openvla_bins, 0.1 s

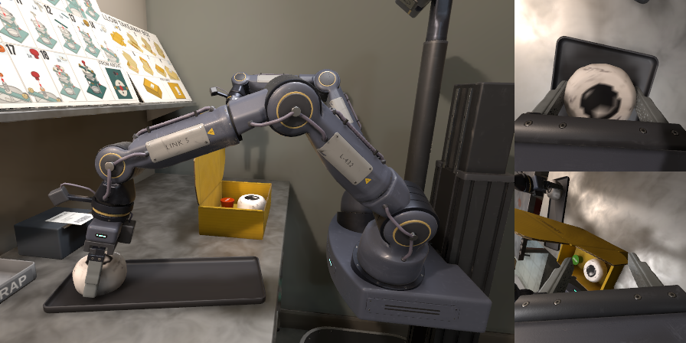R -113 -136 1060, -24 86 -45, -38 34 86, 80. L -301 194 585, -27 95 18, -22 -24 95, 91. Base. Camera 365, 3 -97 -24

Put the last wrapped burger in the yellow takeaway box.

128 128 128 128 128 128 186 130 116 125 128 128 128 206 128 128 128
